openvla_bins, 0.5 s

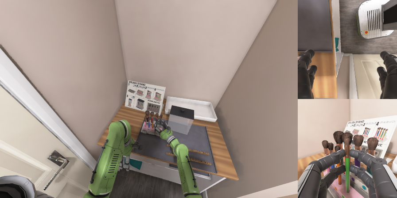R 65 191 791, -53 -54 66, 85 -33 41, 3, tips 19 -9 147, 18 10 146, -18 10 146, -18 -10 146. L -110 325 585, 5 76 64, -26 63 -73, 126, tips 18 74 147, 18 -74 147, -18 -74 147, -18 74 147. Base. Camera 1606, 0 -78 -62

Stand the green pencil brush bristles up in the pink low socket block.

128 140 138 128 128 128 0 128 128 128 128 128 128 128 128 128 128 128 128 128 128 128 128 128 128 255 128 128 128 128 128 128 128 128 128 128 128 128 128 128 128
